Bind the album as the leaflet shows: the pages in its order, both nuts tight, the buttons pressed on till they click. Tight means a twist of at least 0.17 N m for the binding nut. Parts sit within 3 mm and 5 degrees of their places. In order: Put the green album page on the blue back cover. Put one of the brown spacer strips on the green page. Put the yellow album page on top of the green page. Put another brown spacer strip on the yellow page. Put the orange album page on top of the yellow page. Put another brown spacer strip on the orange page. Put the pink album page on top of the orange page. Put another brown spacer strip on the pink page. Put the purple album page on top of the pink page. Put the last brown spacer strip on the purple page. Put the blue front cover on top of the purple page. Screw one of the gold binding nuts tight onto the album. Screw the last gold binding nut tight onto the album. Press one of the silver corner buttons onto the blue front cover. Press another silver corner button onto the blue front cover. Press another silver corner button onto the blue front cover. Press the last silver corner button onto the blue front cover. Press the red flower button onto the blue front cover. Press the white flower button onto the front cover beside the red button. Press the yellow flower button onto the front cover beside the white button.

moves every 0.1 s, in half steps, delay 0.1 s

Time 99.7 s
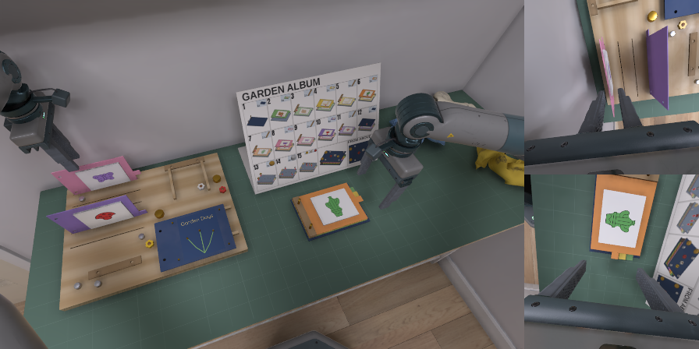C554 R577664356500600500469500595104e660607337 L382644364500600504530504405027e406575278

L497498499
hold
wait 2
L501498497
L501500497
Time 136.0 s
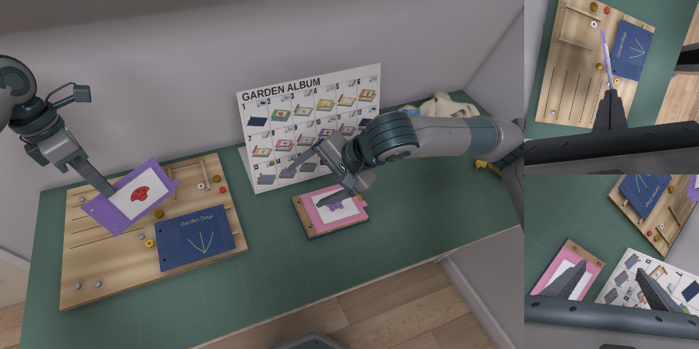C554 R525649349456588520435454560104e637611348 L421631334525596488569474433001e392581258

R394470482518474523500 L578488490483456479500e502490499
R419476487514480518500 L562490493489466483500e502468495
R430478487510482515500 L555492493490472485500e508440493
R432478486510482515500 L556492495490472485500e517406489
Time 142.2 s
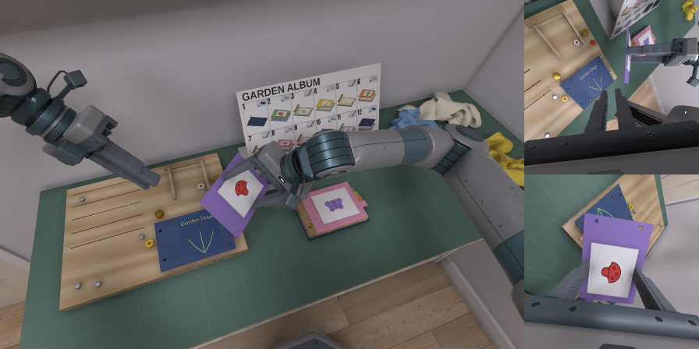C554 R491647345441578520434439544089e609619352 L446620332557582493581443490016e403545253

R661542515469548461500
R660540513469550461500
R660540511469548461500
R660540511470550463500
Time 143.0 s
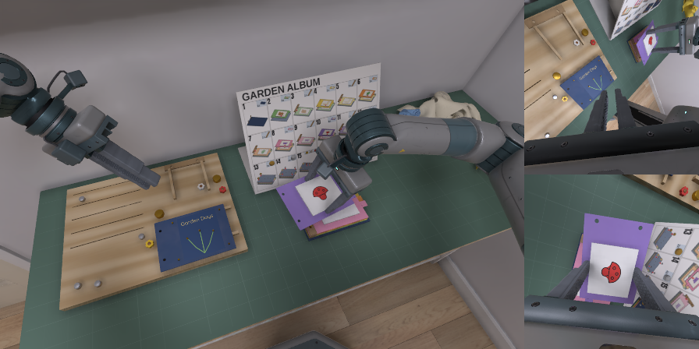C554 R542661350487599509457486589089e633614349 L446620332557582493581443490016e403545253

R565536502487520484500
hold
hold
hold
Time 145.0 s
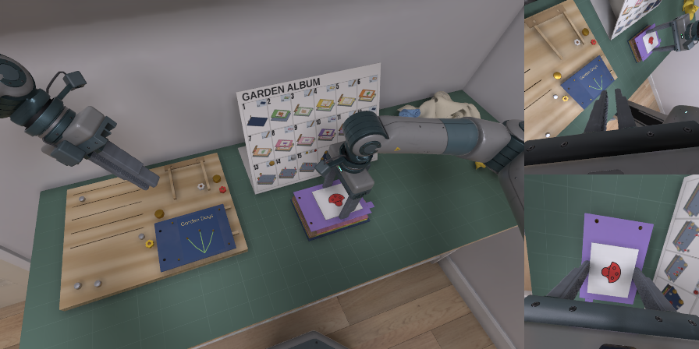C554 R552669350501600501470500595089e635612348 L446620332557582493581443490016e403545253

R502504499
L502498499
hold
hold
R501500497
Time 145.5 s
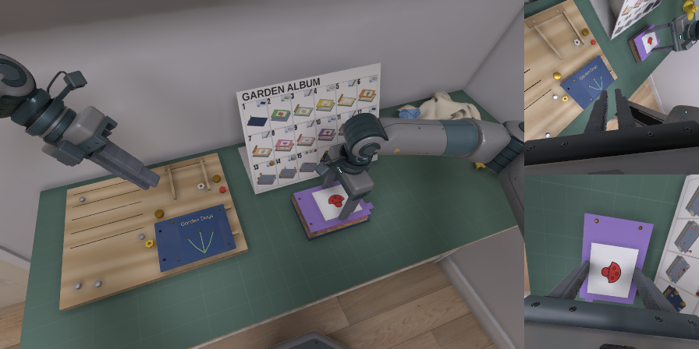C554 R552670350501600500469500595089e636613348 L446620332557582493582443490016e403545253

R501502497
R501504497
R501504497
R501506497
R502506499
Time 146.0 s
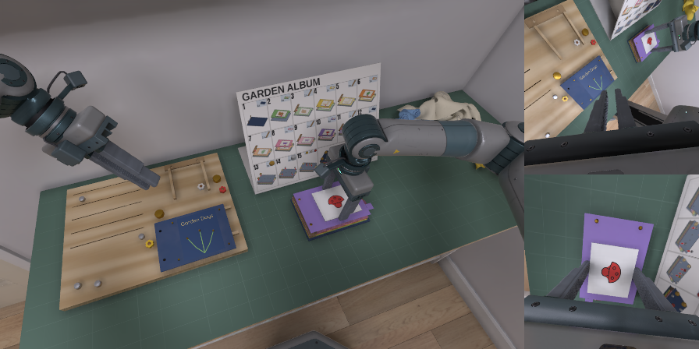C554 R552671349501600500470500595089e636613348 L446620332557582493582443490016e403545253

R502506499
R502506499
R502508499
R501510497
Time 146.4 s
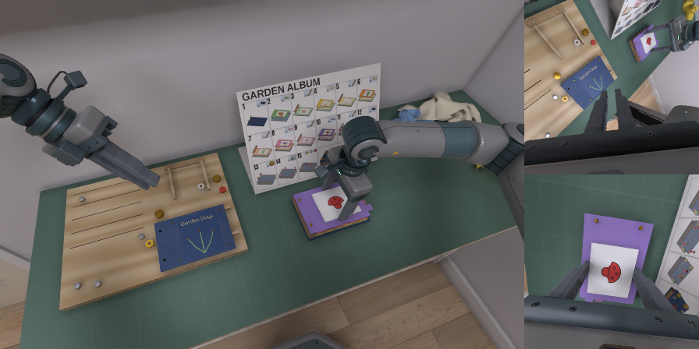C554 R552672349501600500469500595089e636614348 L446620332557582493582443490016e403545253

R502508499
hold
hold
hold
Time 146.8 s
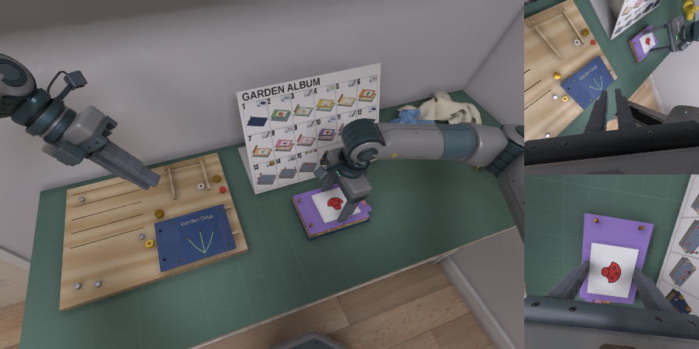C554 R552674349501600500469500595089e636615348 L446620332557582493582443490016e403545253

R501498497500500500514
R501498497500500500510
hold
hold
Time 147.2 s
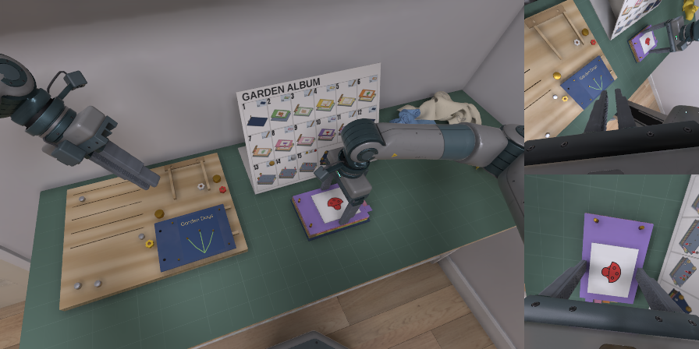C554 R552674349501600500469500595099e636615348 L446620332557582493582443490016e403545253

R502496499 L504498499499504498500
R512478502499500507500 L518504501502526495500e497538536
R529460508495500515500 L531510507507550491500e496572566
R559456519490500530500 L544518513512574487500e505596593
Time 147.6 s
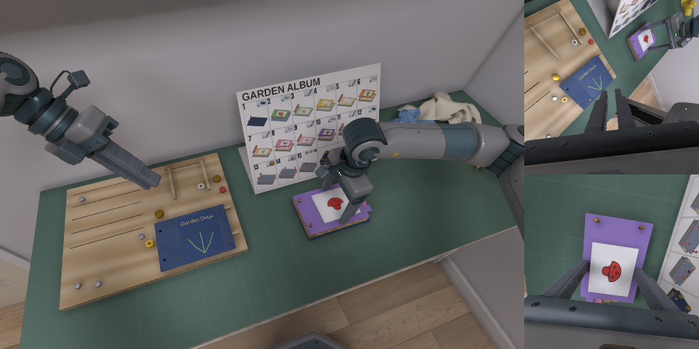C554 R553673349499600500469500595099e637615347 L447620332557581490580442484016e403546255

R588466527485500543500 L549522515513586484500e529586609
R610474533482500552500 L553522515515592483500e549572618
R619476534483500559505 L553522515515594483540e567554618
R619474534483502559500 L552522516517594484540e574544608
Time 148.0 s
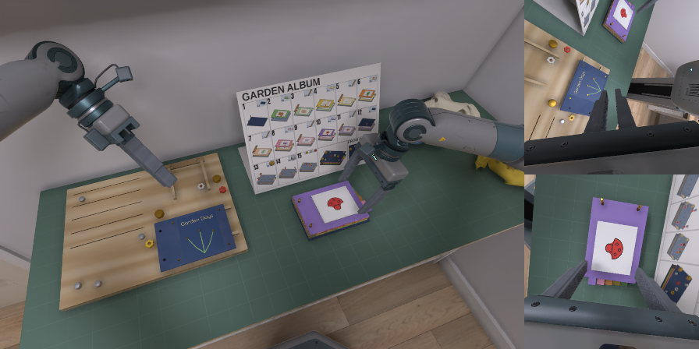C554 R566667354477597491469501595099e659613337 L455624335554578468558439446016e405559270

R610474533486502555500 L547526520523594487540e575534597
R588478527487502544500 L543528522527592487540e574524582
R562484520493500531500 L539528523530592488540
R534490510496500517500 L535526523530592488540
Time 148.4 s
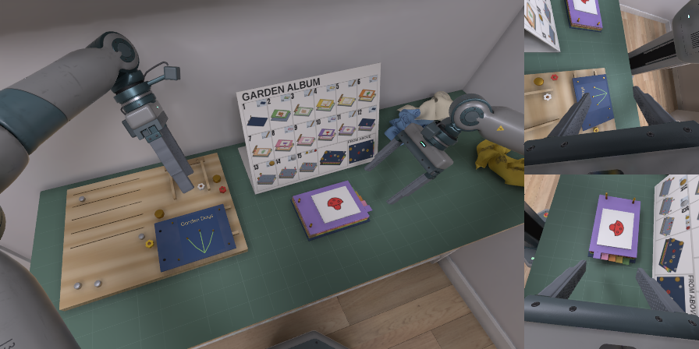C554 R584664359450585484470500595104e682611317 L463628339539580454516445418098e416565285

L529526525530590490500
L513530532533588491500
L495534536538586491500e529506523
L483532539543586494500
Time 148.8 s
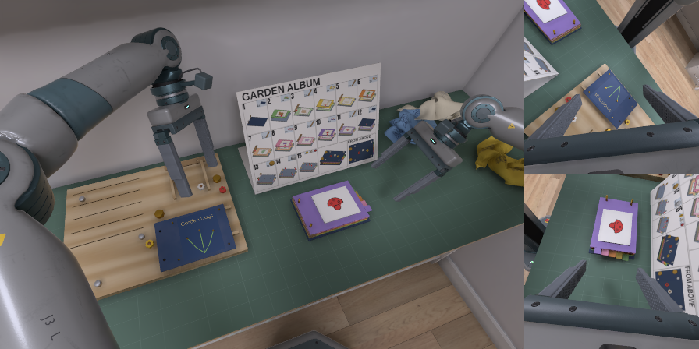C554 R587663361445582483470500595104e685610313 L467633344519586453469460414128e425567294

L478528537547584494500
L476526538550584495500
L475526540552584494500
L476526542552584494500e456504466
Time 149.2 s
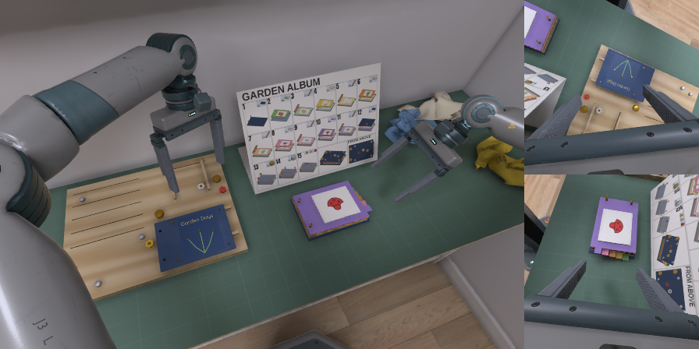C554 R587663360445582483470500595104e685610313 L464638350504596472430483431128e424567293

L476530546547580494500
L467540558537562496500
L456556574525542497500
L444574591514520499500
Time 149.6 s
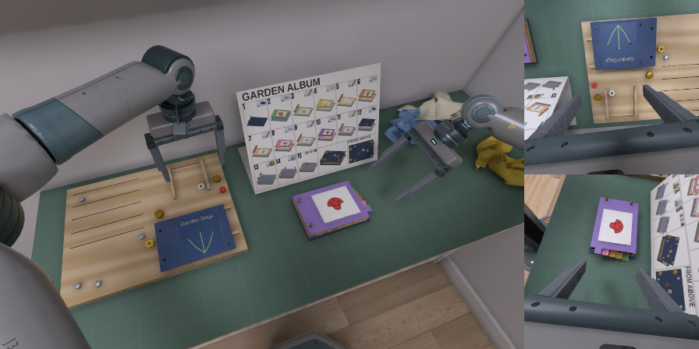C554 R587663360445582483470500595104e685610313 L459644359500600496407498464128e417569288

L435588606e541568553
L431596612
L430596610
L442586588
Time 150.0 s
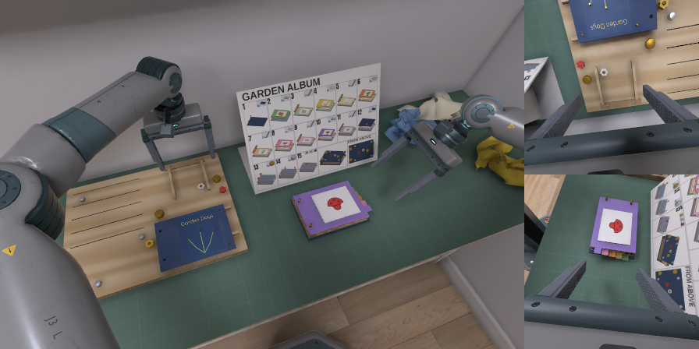C554 R587663361445582483470500595104e685610313 L449658376501600499405500470128e422579294

L459572559
L478546530
L489522511
hold
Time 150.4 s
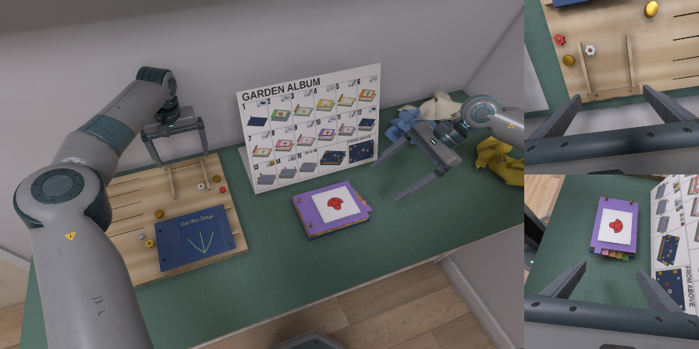C554 R587663361445582483470500595104e685610313 L442669386501600499405500470128e431590302

hold
hold
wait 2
R497498497 L497498499
hold
